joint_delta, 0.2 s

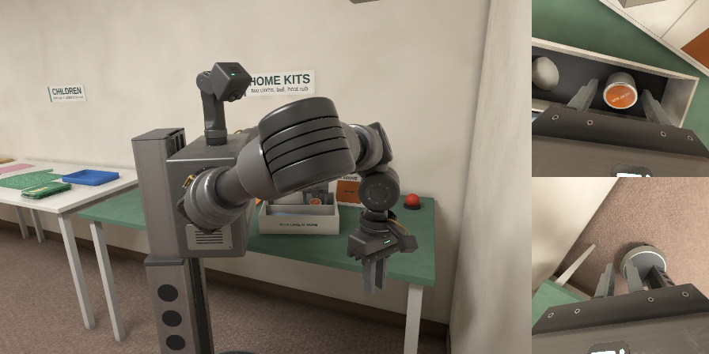R joints 135 49 -125 127 -74 23 39, 417 -341 182, 0 0 -100, -83 -55 0, 20. L joints 118 57 -136 133 -81 -11 66, 368 468 44, 2 32 -95, 100 -7 0, 76. Torso joints 649. Base. Camera 250 -930 594, -7 96 -29, 100 5 -5

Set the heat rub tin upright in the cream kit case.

R501500500500500501500500 L489429471524488476586500 B500500500
